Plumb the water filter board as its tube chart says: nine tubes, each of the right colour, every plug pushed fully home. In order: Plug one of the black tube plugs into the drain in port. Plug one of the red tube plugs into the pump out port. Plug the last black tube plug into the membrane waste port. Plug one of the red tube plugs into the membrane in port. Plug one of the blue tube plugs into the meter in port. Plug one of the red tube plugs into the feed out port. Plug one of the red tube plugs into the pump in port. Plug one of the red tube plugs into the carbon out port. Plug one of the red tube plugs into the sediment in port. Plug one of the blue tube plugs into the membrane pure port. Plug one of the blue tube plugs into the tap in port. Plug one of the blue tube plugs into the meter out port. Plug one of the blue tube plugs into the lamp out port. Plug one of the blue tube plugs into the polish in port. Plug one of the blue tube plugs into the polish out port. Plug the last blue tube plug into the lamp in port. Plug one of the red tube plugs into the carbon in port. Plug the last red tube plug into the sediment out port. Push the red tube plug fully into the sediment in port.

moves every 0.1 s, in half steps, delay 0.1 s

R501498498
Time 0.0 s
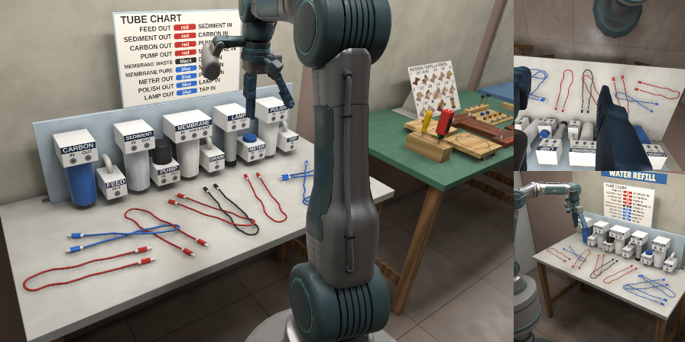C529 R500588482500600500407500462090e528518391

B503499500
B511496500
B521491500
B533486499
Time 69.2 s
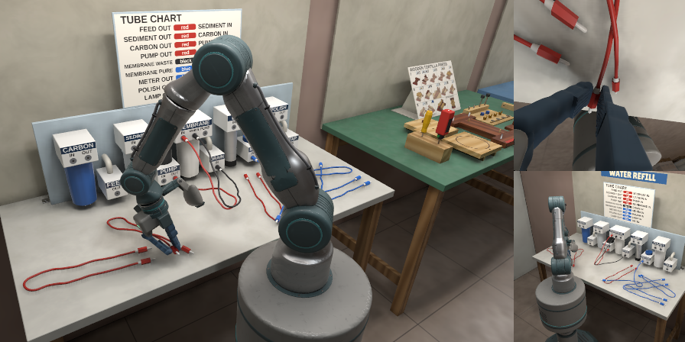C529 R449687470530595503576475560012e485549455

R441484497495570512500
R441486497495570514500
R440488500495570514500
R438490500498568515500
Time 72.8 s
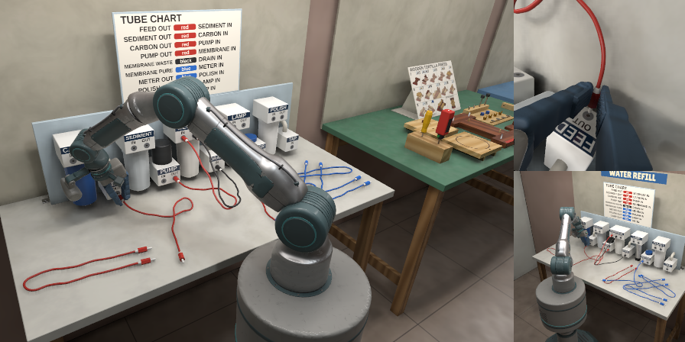C529 R395687526518594530425533443012e460578475

R493496512
R492494510
R494494508
R492492510
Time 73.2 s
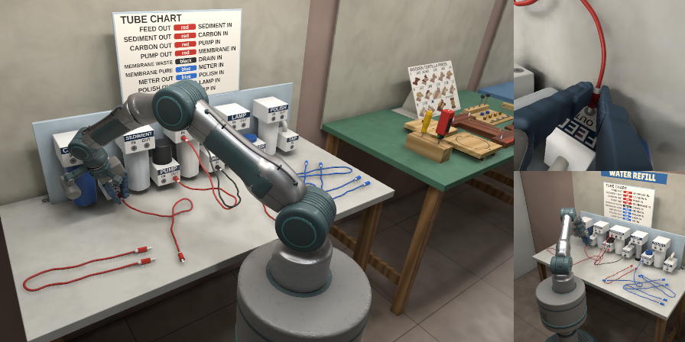C529 R393687528519594529424533443012e459580477

R494492510
hold
R499492502502500501500
hold
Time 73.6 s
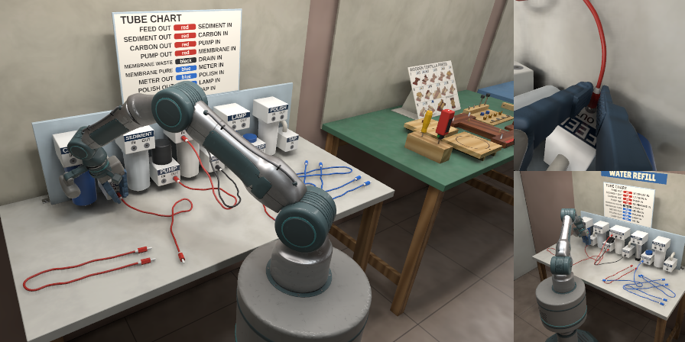C529 R393687529519594529424533443012e458581477

hold
hold
R501494502
R502496499502500501510
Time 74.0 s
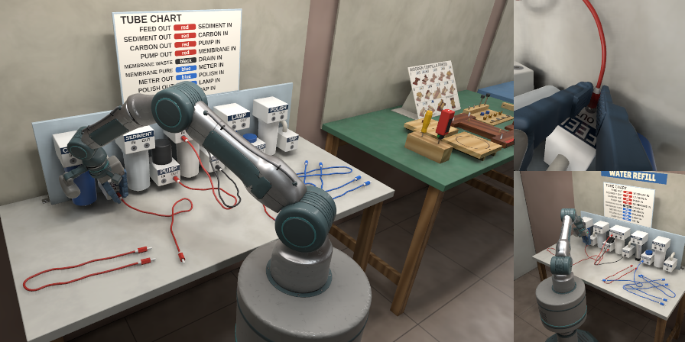C529 R393687529519594529424533443012e458581478

hold
hold
R504496499
hold
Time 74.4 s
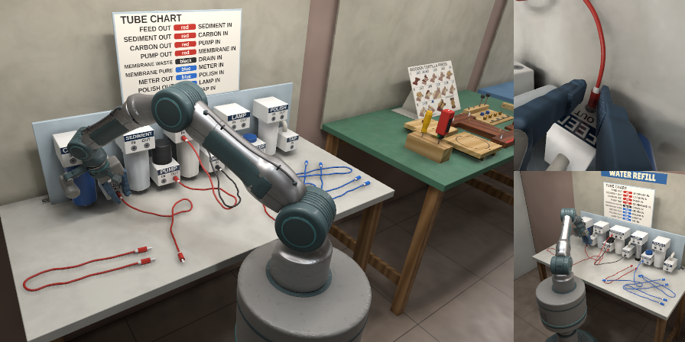C529 R392687529519594530424533444022e458581477

R505496497
R504494493
hold
hold
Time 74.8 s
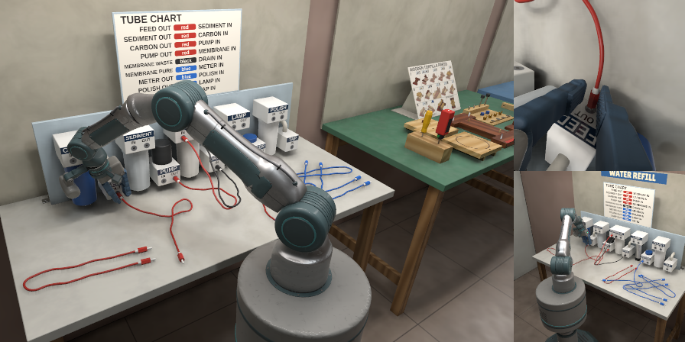C529 R393687529519594530424533444022e458580477

hold
R502498499503494505500
R502498501509488512500
R504498501514486515500
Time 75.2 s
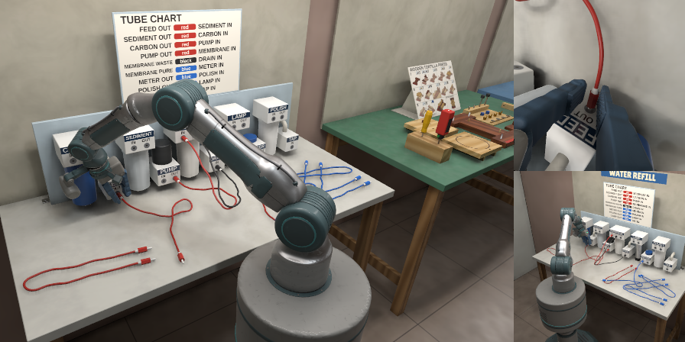C529 R393687528516594532425532442022e459580477

R504498501514488513500
hold
hold
hold
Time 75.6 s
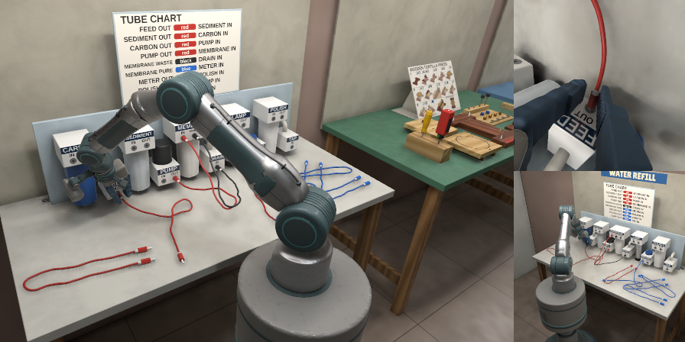C529 R393687529507592539427531440022e462574474

R502498499501500502478
hold
hold
hold
R502496499500502500500
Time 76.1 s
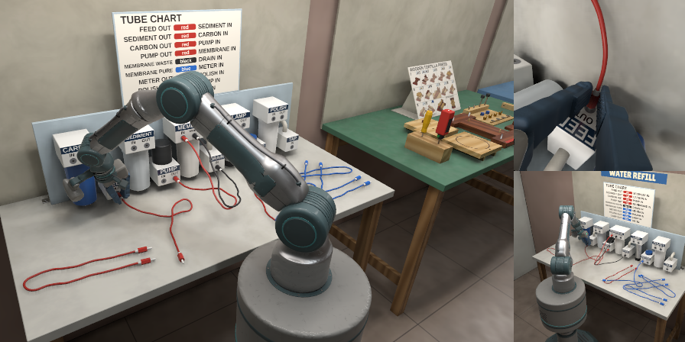C529 R393687529506592539427531440012e462574474

R501496498500510500500
R499496498500516500500
R499496498500514500500
hold
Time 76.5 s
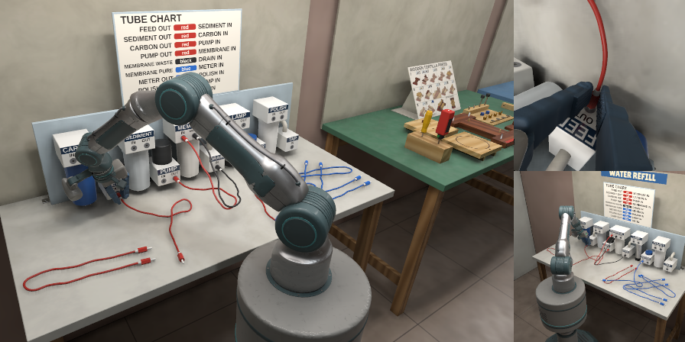C529 R392687529508592539424531443012e461575474

hold
R501496504
R498496509
R495496514
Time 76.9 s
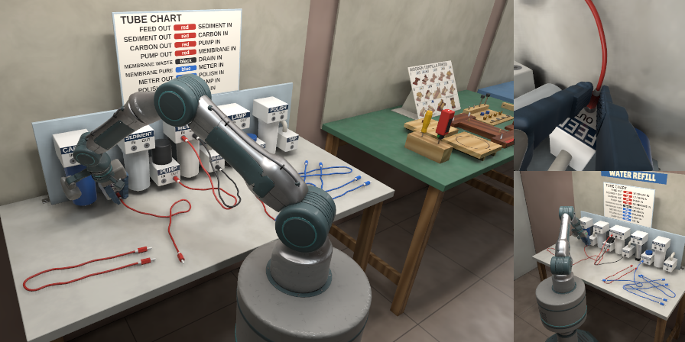C529 R392687528510592538422531446012e461576474

R493496519
R489496522
R487496522
R492496517
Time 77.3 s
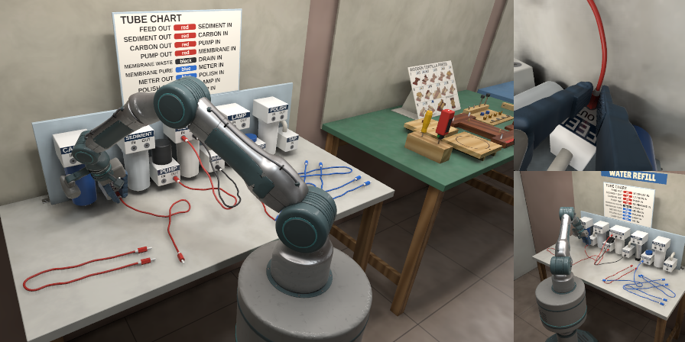C529 R391687530511592537422531446012e460578475

hold
hold
R496496509
R499496504503498503510
R501496504502498501509
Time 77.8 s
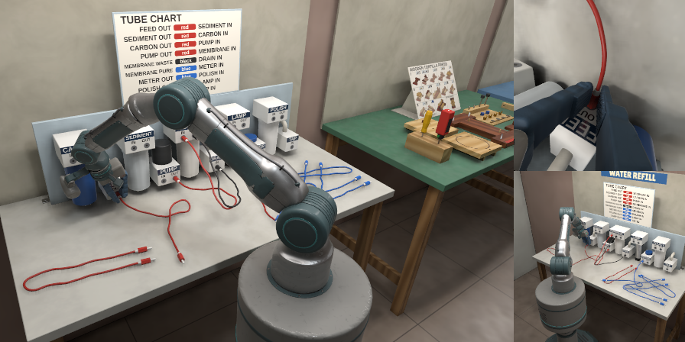C529 R391687530511592537422531446012e459578476

hold
hold
R503494497
R510482485
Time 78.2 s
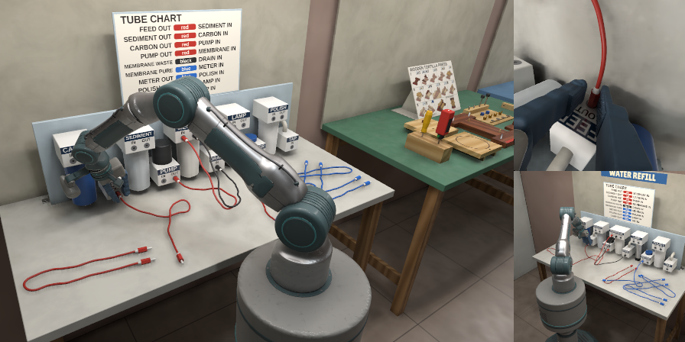C529 R391687531510592538422531446021e460577476

R519468470499502502500
R530454449488502509500
R540446433474504517511
R539432436461504525500
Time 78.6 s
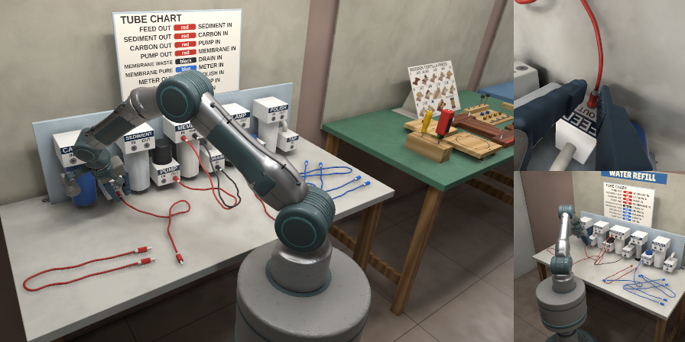C529 R394682525508593536421528445021e464571473

R530426449454502529500
R517432464459500525500
R510448477472500518500
R505470486484500509500
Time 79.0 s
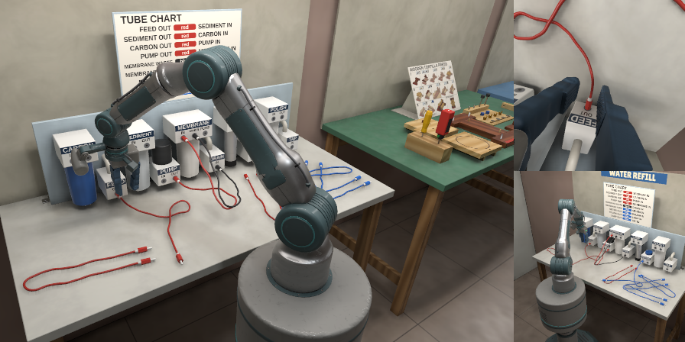C529 R400669515491599510418498443032e479557472

hold
hold
hold
hold
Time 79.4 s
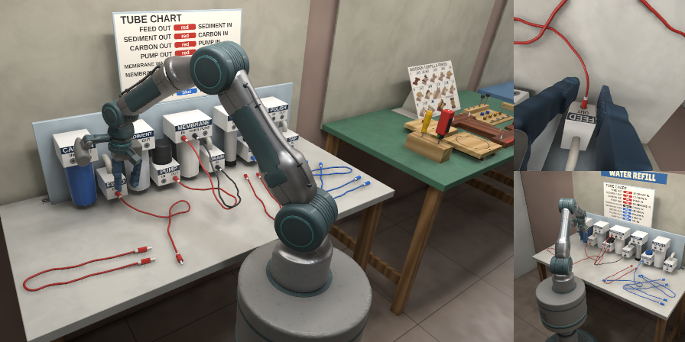C529 R400666514488599502418491443032e482555473

hold
hold
R503496497
hold
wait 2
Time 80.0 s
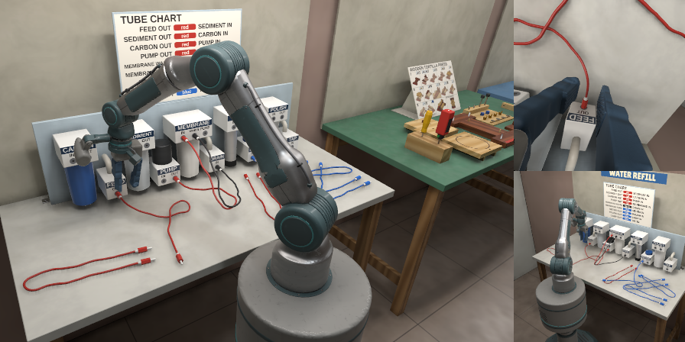C529 R400666513488599502418491443032e482555473

B501499500
B503490500
B507476500
B511462500
B513457500
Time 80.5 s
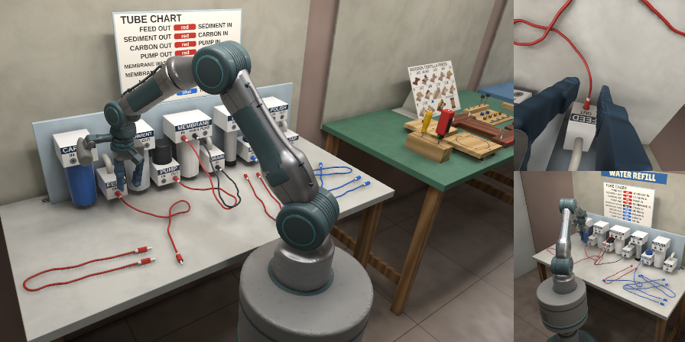C529 R403666516488599503418492443032e485555476

B511462500
B507476500
hold
hold
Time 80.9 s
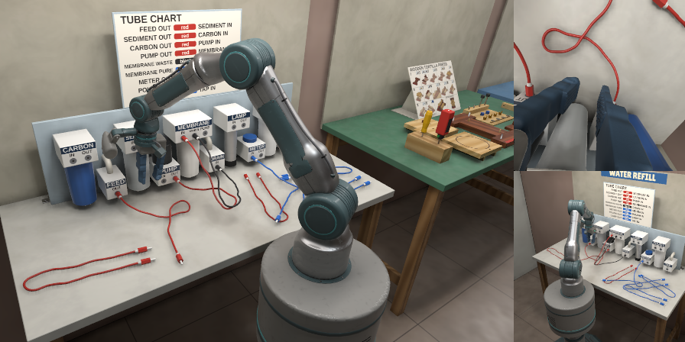C529 R416665526488599502418491443032e497555485

hold
hold
hold
R520488482
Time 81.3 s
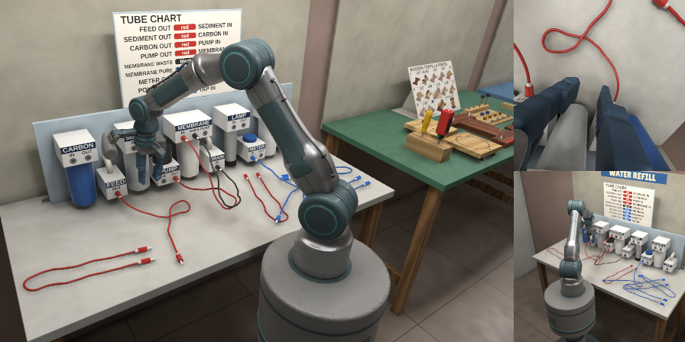C529 R416666525488599502418492443032e497555485

R541480460501502502500
R566468437499504504500
R583462422499506504500
R593458413499506504500
